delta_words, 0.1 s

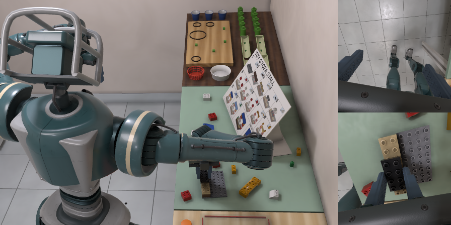R 60 1195 1009, 1 100 -1, 100 -1 3, 31. L -373 904 1286, 0 100 0, 93 0 -38, 110. Base. Camera 1257, -4 65 76, 100 6 0

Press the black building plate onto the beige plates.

R right 1 tipaway 0 close 31 L right 0
